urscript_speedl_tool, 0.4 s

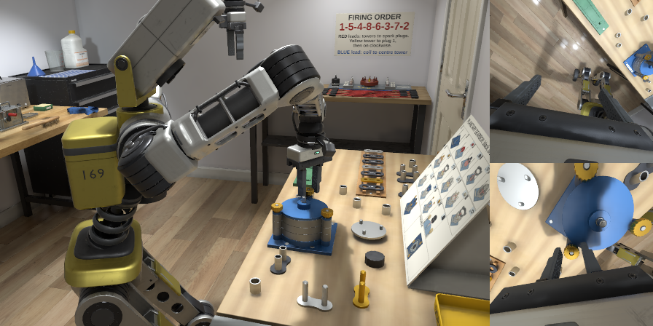R 150 444 991, 0 100 0, -82 0 -57, 36. L -33 137 1342, 0 100 0, 24 0 -97, 110. Base. Camera 1366, -1 35 94, 100 3 0

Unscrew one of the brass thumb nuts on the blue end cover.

speedl(in_tool([0.000, 0.000, 0.000, 0.01, 0.00, 0.01]), a=5) # right
rq_move(254) # right
speedl(in_tool([0.000, 0.000, 0.000, 0.00, 0.00, 0.00]), a=5) # left
rq_move(0) # left
set_base([0.000, 0.000, 0.000])
